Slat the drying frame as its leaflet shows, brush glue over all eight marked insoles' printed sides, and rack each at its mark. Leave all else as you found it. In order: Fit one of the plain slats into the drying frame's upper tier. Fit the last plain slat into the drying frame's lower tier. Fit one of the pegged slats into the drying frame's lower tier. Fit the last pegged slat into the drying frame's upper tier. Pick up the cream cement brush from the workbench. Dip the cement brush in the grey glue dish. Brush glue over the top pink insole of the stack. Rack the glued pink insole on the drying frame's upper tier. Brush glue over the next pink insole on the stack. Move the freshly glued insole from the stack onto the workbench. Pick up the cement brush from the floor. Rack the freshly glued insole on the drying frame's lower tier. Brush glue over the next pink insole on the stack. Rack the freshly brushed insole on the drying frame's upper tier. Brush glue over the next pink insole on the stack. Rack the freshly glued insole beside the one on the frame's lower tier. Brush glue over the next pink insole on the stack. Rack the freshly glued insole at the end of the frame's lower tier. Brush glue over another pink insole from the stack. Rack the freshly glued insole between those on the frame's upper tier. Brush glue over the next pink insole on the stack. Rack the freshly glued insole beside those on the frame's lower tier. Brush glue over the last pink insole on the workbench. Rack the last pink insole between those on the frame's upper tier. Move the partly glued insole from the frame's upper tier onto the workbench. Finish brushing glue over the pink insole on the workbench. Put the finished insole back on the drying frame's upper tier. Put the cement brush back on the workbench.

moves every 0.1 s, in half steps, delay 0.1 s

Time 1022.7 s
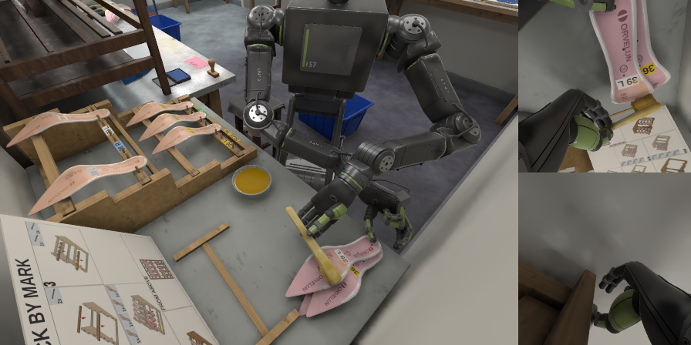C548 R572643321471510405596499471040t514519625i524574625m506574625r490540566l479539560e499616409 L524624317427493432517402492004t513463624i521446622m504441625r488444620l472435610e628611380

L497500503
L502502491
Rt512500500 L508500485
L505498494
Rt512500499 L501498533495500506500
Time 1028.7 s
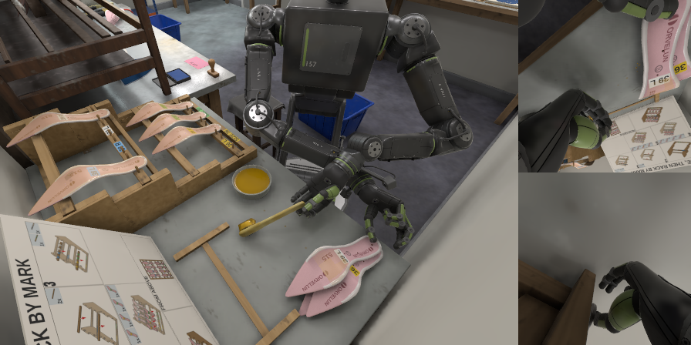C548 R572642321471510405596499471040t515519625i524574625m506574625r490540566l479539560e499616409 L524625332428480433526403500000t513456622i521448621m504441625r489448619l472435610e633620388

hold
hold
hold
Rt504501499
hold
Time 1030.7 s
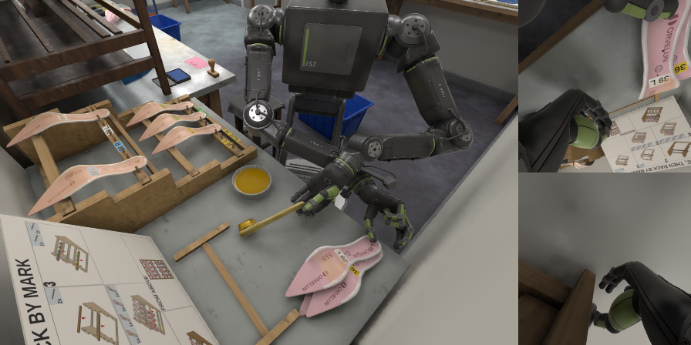C548 R572642321471510405596499471040t515519625i524574625m506574625r490540566l479539560e499616409 L524625332428480433526403500000t513456622i521448621m504441625r489448619l472435610e633620388

hold
hold
hold
hold
hold
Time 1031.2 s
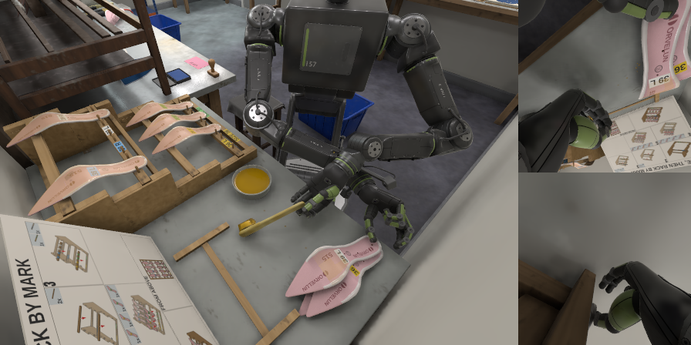C548 R572642321471510405596499471040t515519625i524574625m506574625r490540566l479539560e499616409 L524625332428480433526403500000t513456622i521448621m504441625r489448619l472435610e633620388

hold
R496492499495500506500e502508504
R496484499488500514500e502512507
R503484508487500515500e505510507
R516492522489500509500t499500500
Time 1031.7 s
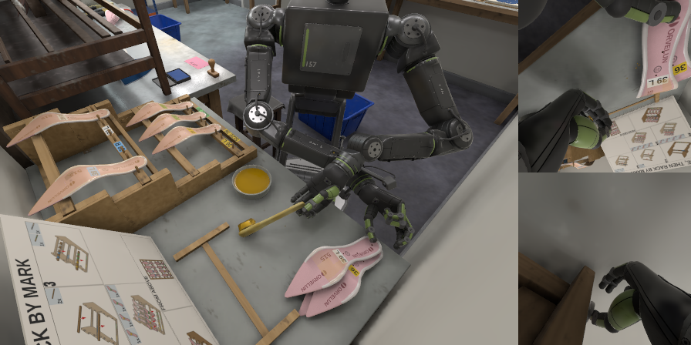C548 R572640321471502404596505471040t519519625i524574625m506574625r490540566l479539560e499618410 L524625332428481433526403500000t513456622i521448621m504441625r489448619l472435610e633620388

R528506532493500505500t496500500
R533520542499500502500
R524526564508498499500e502540528
R510524580515496495500e478542534
R498512554511498496500e480524520
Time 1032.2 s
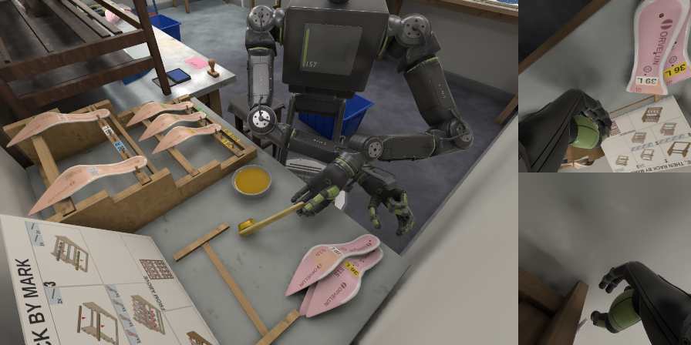C548 R578645335472505404596507473040t515519625i524574625m506574625r490540566l479539560e500626415 L524625332428480433526403500000t513456622i521448621m504441625r489448619l472435610e633620388

R499502520e493506505
R499500502500500500500
R500498500
hold
hold
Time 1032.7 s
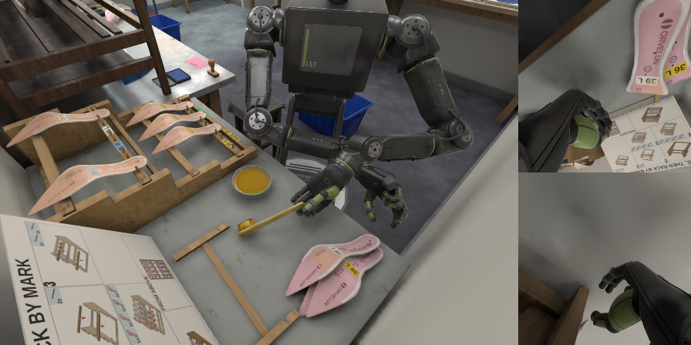C548 R578646337473507404596507473040t515519625i524574625m506574625r490540566l479539560e499626416 L524625332428480433526403500000t513456622i521448621m504441625r489448619l472435610e633620388

Re497476482
Re496452465
Re501442459
Re504440461
R500498503e510440464
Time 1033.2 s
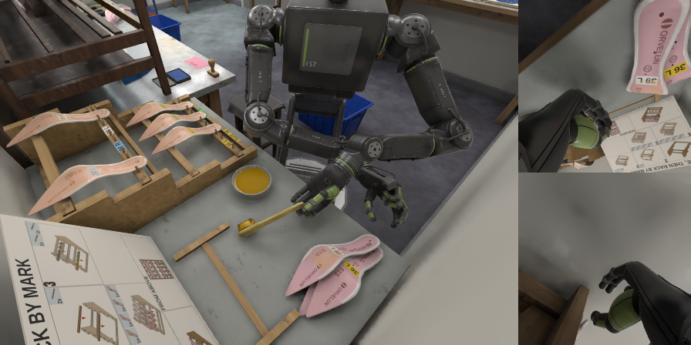C548 R578646337473506404596507473040t515519625i524574625m506574625r490540566l479539560e499615408 L524625332428481433526403500000t513456622i521448621m504441625r489448619l472435610e633620388

Re518440468
Re519438472
Re517454480
hold
hold
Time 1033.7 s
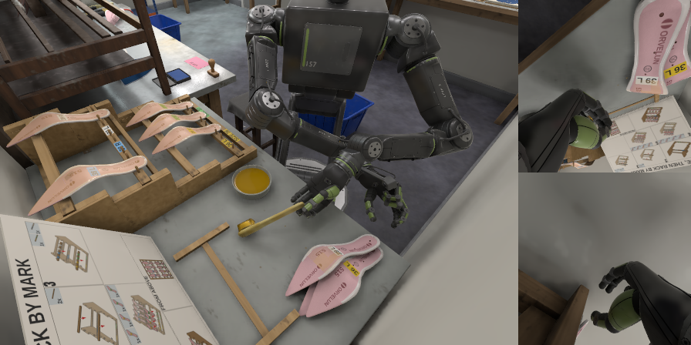C548 R579646337473506404596507474040t515519625i524574625m506574625r490540566l479539560e503603402 L524625332428481433526403500000t513456622i521448621m504441625r489448619l472435610e633620388

hold
hold
hold
R479498543513496498500t500504499i500499500m500499500e452514509
R459498584527494494500t500511498i500495499m500496499r500500498l500500498e411530520
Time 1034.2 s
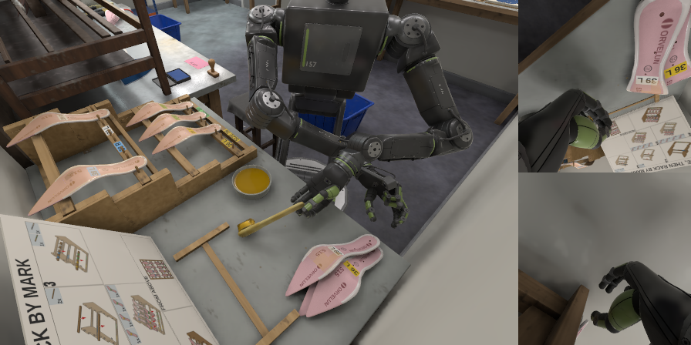C548 R577646340474511404596507475039t515520625i524574625m506574625r490540566l479539560e499604403 L524625332428480433526404500000t513456622i521448621m504441625r489448619l472435610e633620388

R447496600529494491500t500505499i500498500m500498500r500500499l500500499e404524525
R446494596527498487500t501511498i499494499m500495499r500500498l500500498e418506521
R439488582526506483500t500496501i500501501m500500501r500500501l500500501
R434482570523514480500
R431478554518520476500
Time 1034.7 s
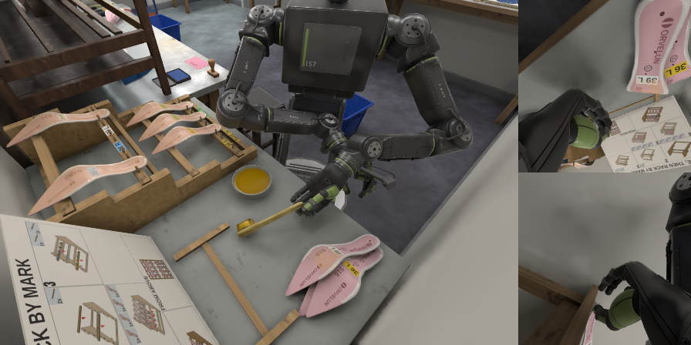C548 R561645364476538411597500474030t515526624i523571626m506571625r490540565l478539559e476607409 L524625332428480433526403500000t513456622i521448621m504441625r489448619l472435610e633620388

R432474541514524475500e444508531
R433472534513526476500e451506529
R436472531511526478500e455506530
R434472530510528477500e455506533
R435470526513526476500e455500533
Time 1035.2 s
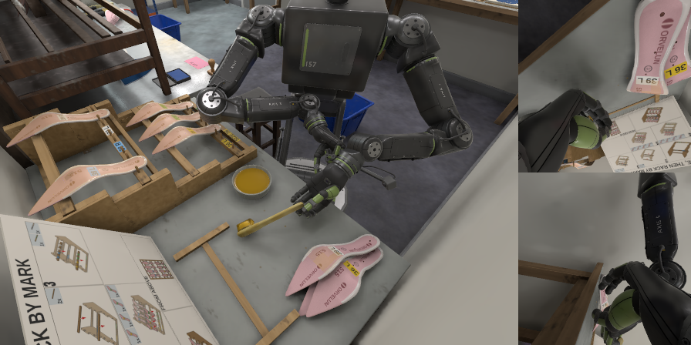C548 R543639374467555423586483452034t515523624i524571626m506572625r490540566l478539560e462609418 L524625332428480433526403500000t513456622i521448621m504441625r489448619l472435610e633620388

R433464519515524476500e450488533
R434458509517522478500e447474531
R436448492521516479500e441450528
R442438476527508478500
R449432461530498481500
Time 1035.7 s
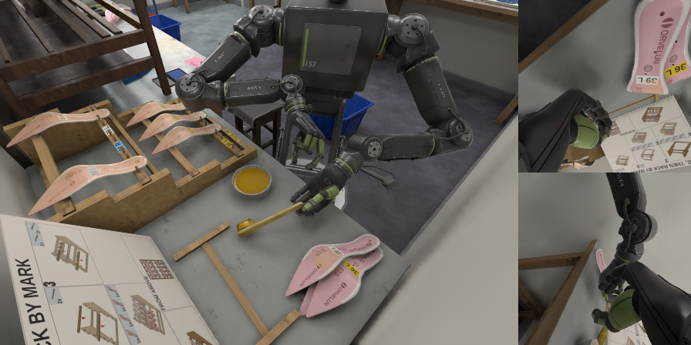C548 R525628374470575441572478434034t515523624i524571626m506572625r490540566l478539560e446599427 L524625332428481433526403500000t513456622i521448621m504441625r489448619l472435610e633620388

R455428448531492482500
R459430440531492482500
R462434440530494481500
R462446443528498477500
R461462447527502476500
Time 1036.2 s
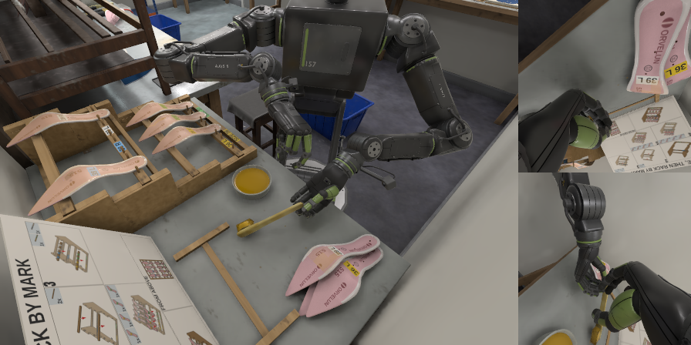C548 R514612359487593465572485433034t515523624i524571626m506572625r490540566l478539560e439581431 L524625332428481433526403500000t513456622i521448621m504441625r489448619l472435610e633620388

R460478452525508474500
R463488454522514474500
R465498458521518476500
R465504461520518475500
R465508464518520476500
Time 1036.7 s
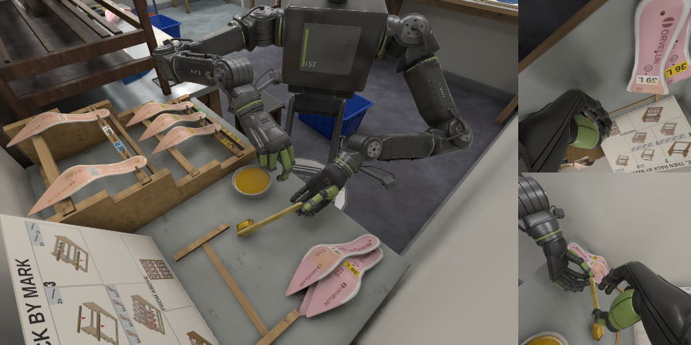C548 R504610347507599486559485421034t515523624i524571626m506572625r490540566l478539560e440581429 L524625332428481433526403500000t513456622i521448621m504441625r489448619l472435610e633620388

R466512465518522476500e505506494
R468512467518522476500
R468512467517520478500
R468512467517520478500
R465514467518522476500
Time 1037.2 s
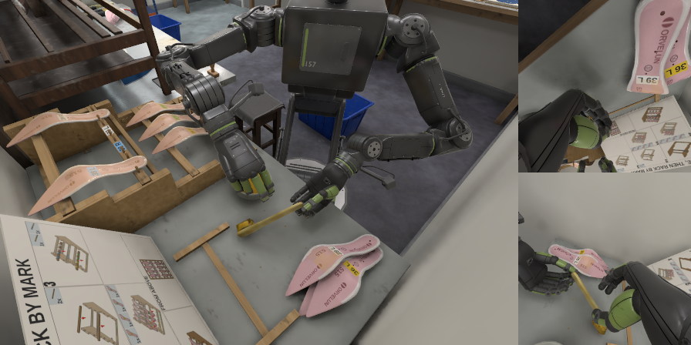C548 R496614337528596500539489408034t515523624i524571626m506572625r490540566l478539560e442584427 L524625332428481433526403500000t513456622i521448621m504441625r489448619l472435610e633620388

R467516468518522476500
R471518469517520478500
R485532474513518482500
R500544482510514485500
R512546492507508492500
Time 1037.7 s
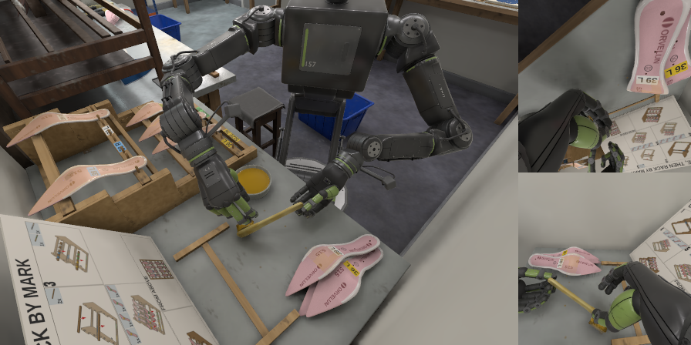C548 R491622330547588508521498402034t515523624i524571626m506572625r490540566l478539560e446589423 L524625332428481433526403500000t513456622i521448621m504441625r489448619l472435610e633620388

R517538502501504498500
R513522503
hold
R503498503
hold
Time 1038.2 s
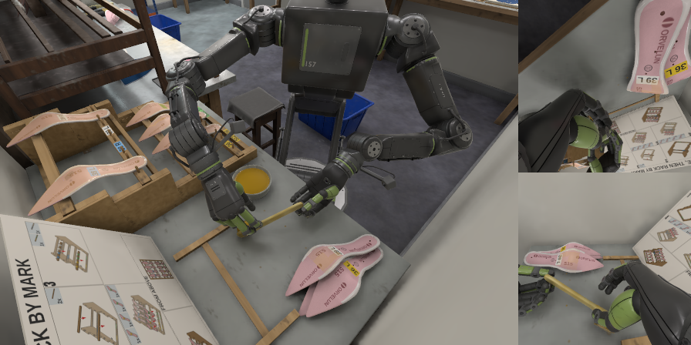C548 R493627330547588507519498402034t515523624i524571626m506572625r490540566l478539560e447592423 L524625332428481433526403500000t513456622i521448621m504441625r489448619l472435610e634620388

hold
hold
hold
hold
hold
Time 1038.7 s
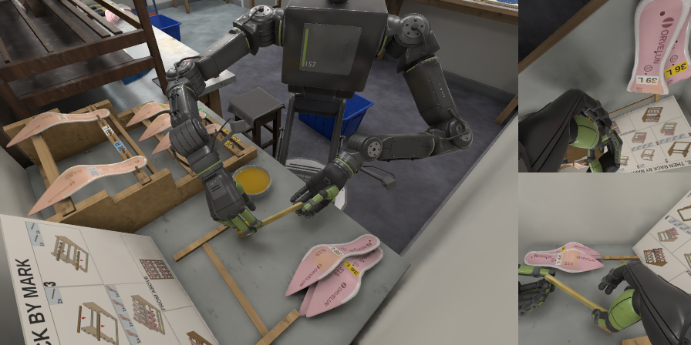C548 R493627330547588507519498402034t515523624i524571626m506572625r490540566l478539560e447592423 L524625332428481433526403500000t513456622i521448621m504441625r489448619l472435610e634620388

hold
hold
hold
hold
hold
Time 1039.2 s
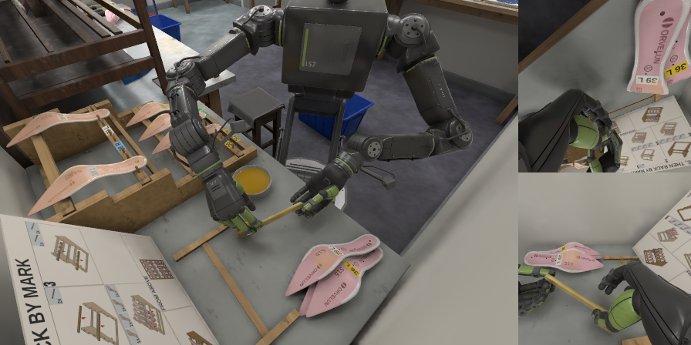C548 R493627330547588507519498402034t515523624i524571626m506572625r490540566l478539560e447592423 L524625332428481433526403500000t513456622i521448621m504441625r489448619l472435610e633620388

hold
hold
hold
hold
hold
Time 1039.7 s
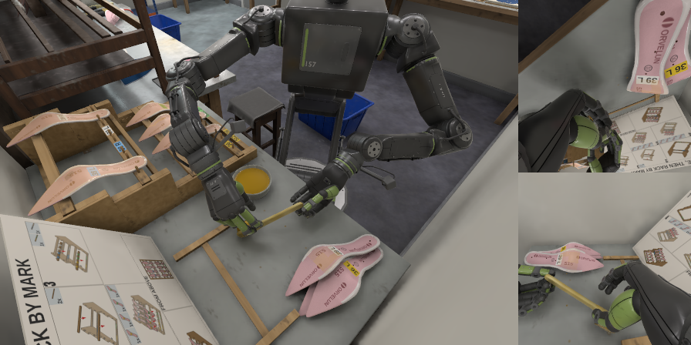C548 R493627330547588507519498402034t515523624i524571626m506572625r490540566l478539560e447592423 L524625332428481433526403500000t513456622i521448621m504441625r489448619l472435610e633620388

hold
hold
hold
hold
hold
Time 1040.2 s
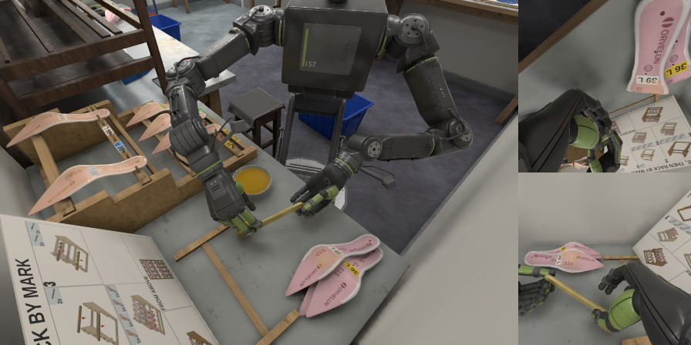C548 R493627330547588507519498402034t515523624i524571626m506572625r490540566l478539560e447592423 L524625332428481433526403500000t513456622i521448621m504441625r489448619l472435610e633620388

hold
hold
hold
hold
hold
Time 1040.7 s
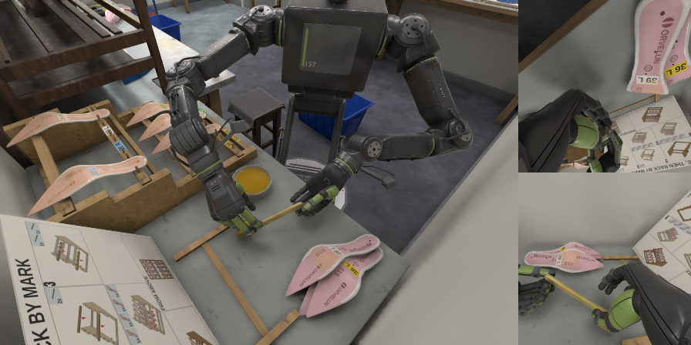C548 R493627330547588507519498402034t515523624i524571626m506572625r490540566l478539560e447592423 L524625332428481433526403500000t513456622i521448621m504441625r489448619l472435610e633620388

hold
hold
hold
hold
R509514502500502503500
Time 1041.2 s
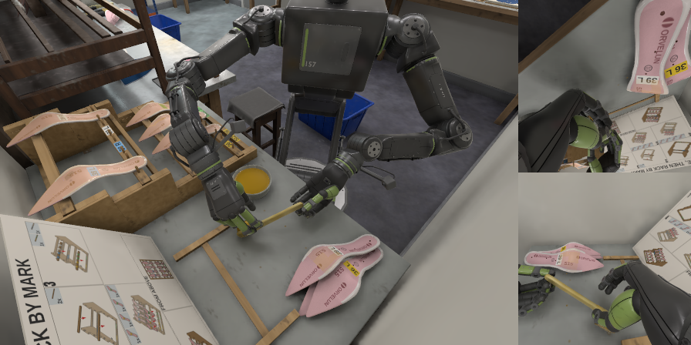C548 R493627330547588507519498402034t515523624i524571626m506572625r490540566l478539560e447592423 L524625332428481433526403500000t513456622i521448621m504441625r489448619l472435610e633620388

R517532502499504504500e503508500
R520538504499504504500e502508501
R516530503500504503500
R516524503
R513520503
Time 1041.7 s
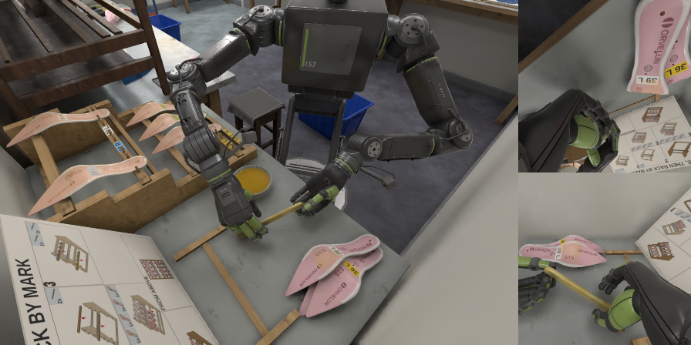C548 R498636330545589506516499401034t515523624i524571626m506572625r490540566l478539560e448594423 L524625332428481433526403500000t513456622i521448621m504441625r489448619l472435610e633620388

R509510502
R503502503
hold
hold
hold
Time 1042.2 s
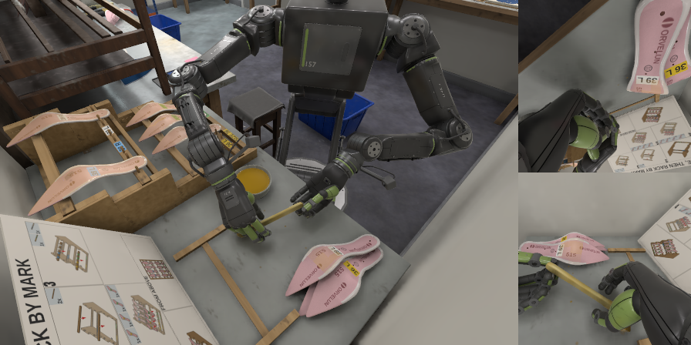C548 R498638331545589506516499401034t515523624i524571626m506572625r490540566l478539560e448595423 L524625332428481433526403500000t513456622i521448621m504441625r489448619l472435610e633620388

hold
R502498501
R504498501
hold
hold
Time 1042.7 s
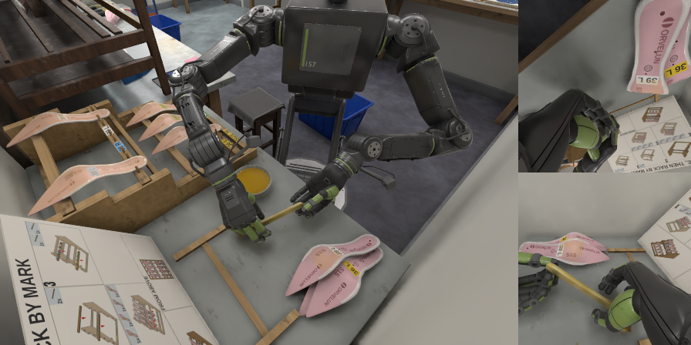C548 R499638330545589506516499401034t515523624i524571626m506572625r490540566l478539560e448595423 L524625332428481433526403500000t513456622i521448621m504441625r489448619l472435610e633620388

hold
hold
hold
hold
hold
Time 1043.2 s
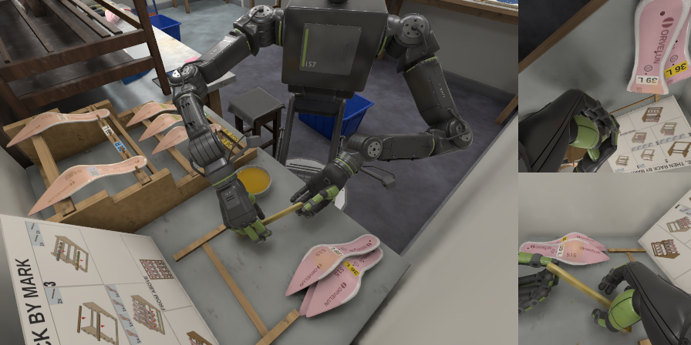C548 R499638330545589506516499401034t515523624i524571626m506572625r490540566l478539560e448595423 L524625332428481433526403500000t513456622i521448621m504441625r489448619l472435610e633620388

hold
R495490503
R492484503
hold
R500496503
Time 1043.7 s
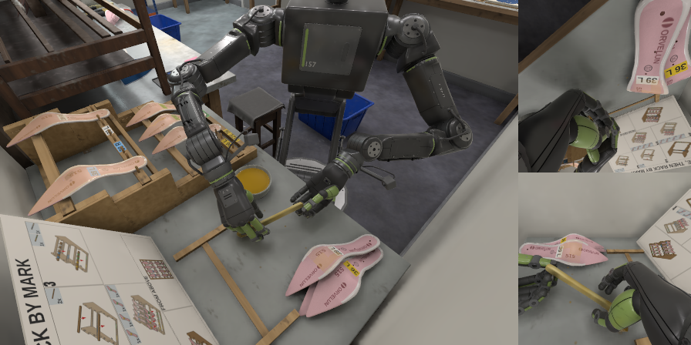C548 R498636331545589506516499401034t515523624i524571626m506572625r490540566l478539560e447594423 L524625332428481433526403500000t513456622i521448621m504441625r489448619l472435610e633620388

hold
hold
Rt501507500i497493500m498493500
Rt501513501i498494501m497493502
Rt501513500i499494500m498493501
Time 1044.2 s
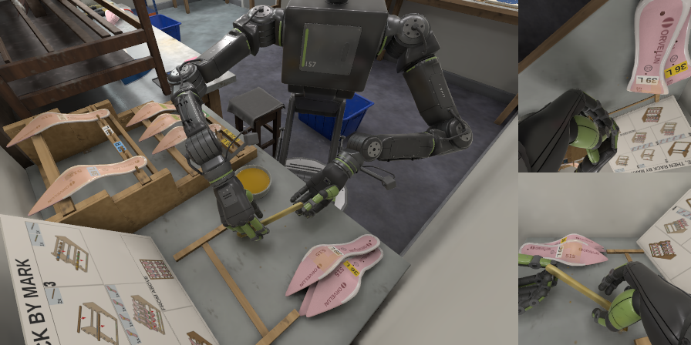C548 R498636331545589506516499401024t516528625i522567626m504567626r490540566l478539560e447594423 L524625332428481433526403500000t513456622i521448621m504441625r489448619l472435610e633620388

Rt501511500i500494500m499493500
Ri500493499m500491498
Rt500503500i499494500
Ri499494499
Rt499503499m501494499
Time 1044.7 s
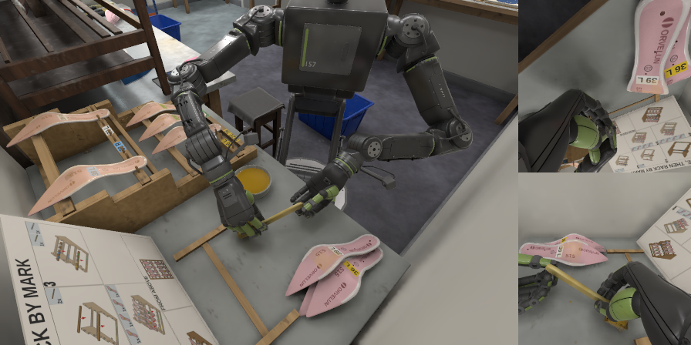C548 R498636331545589506516499401006t517537625i521558626m503558626r490540566l478539560e447594423 L524625332428481433526403500000t513456622i521448621m504441625r489448619l472435610e633620388

Rt499504498m501492498
Rt498506497i500496499m501491497
Rt498508497i501495500m501491497
Rt498511496i501495499m501492496
Rt498515495i500495499m500493496
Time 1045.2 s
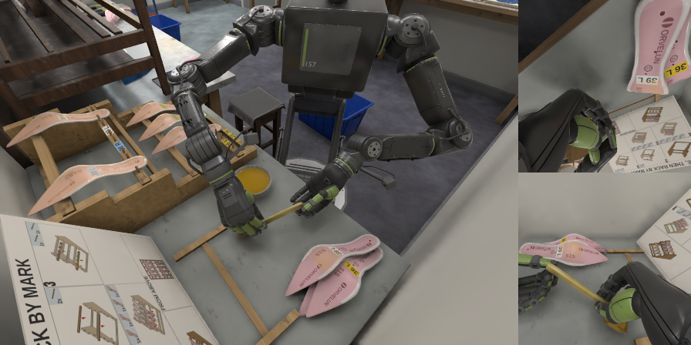C548 R498636331545589506516499401004t516536625i522555626m505554626r490540566l478539560e447594423 L524625332428481433526403500000t513456622i521448621m504441625r489448619l472435610e633620388

hold
Rt497509498i499497498m498500499
Rt498512497i498497498
Rt498516496m499498498
Rt499519495i499492497m501495498
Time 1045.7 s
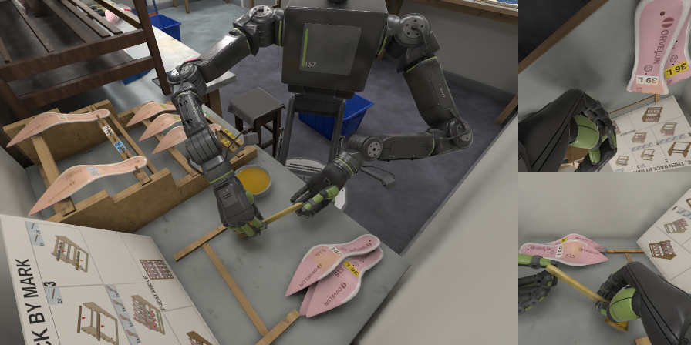C548 R498636331545589506516499401004t514539625i520557626m502558626r490540566l478539560e447594423 L524625332428481433526403500000t513456622i521448621m504441625r489448619l472435610e633620388

Rt500520493i500487495m502492497
Rt501521491m503490497 Lm499501500
Lm499502500
Lm499501500
Lm500501500
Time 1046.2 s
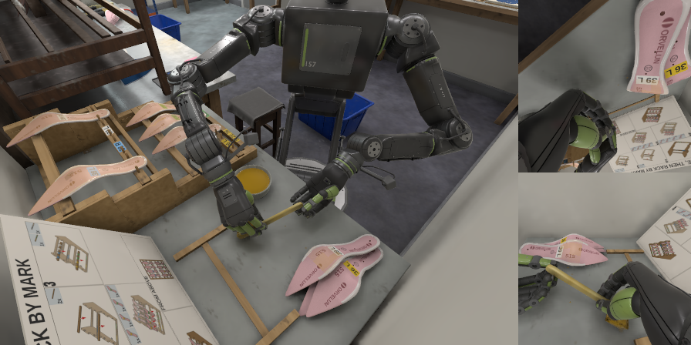C548 R498636331545589506516499401003t515540625i521557626m505558627r490540566l478539560e447594423 L524625332428481433526403500000t513456622i521448621m503442625r489448619l472435610e633620388

Lm501500500
hold
Lm502499500
Lm500499500
hold
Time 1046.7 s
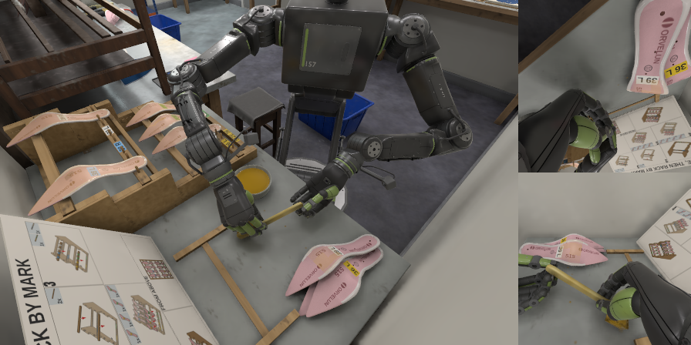C548 R498636331545589506516499401003t515540625i521557626m505558627r490540566l478539560e447594423 L524625332428481433526403500000t513456622i521448621m505442625r489448619l472435610e633620388

R500494503 Lm499500500
R497480503t497502498
R490462502t497503497
R482436503498498499500t498506496
R475416505495496496500t500514494i500493497m500494497
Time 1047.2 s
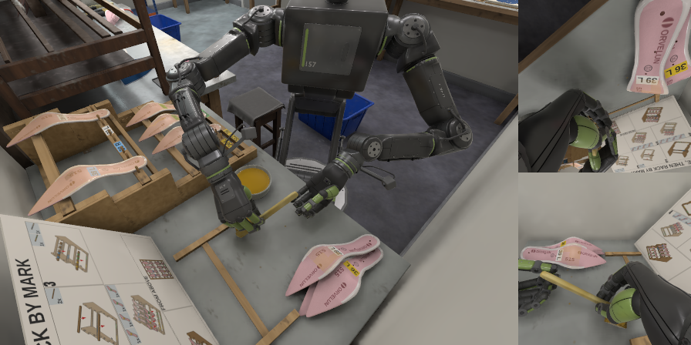C548 R495629331545589506516498401004t513534625i520551624m505554626r490540566l478539560e446591424 L524625332428481433526403500000t513456622i521448621m504441625r489448619l472435610e633620388

R481418515491486489500t502521493m500496498
R493436523486478485500t502524492
R498466517491486489500
R502488507
hold
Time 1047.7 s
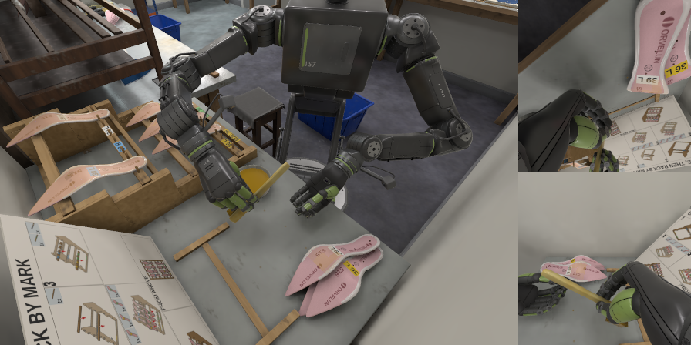C548 R493615334552585505526489404003t514538624i521555625m505557627r490540566l478539560e443590426 L524625332428481433526403500000t513456622i521448621m504441625r489448619l472435610e634620388

hold
hold
R502496501
hold
hold
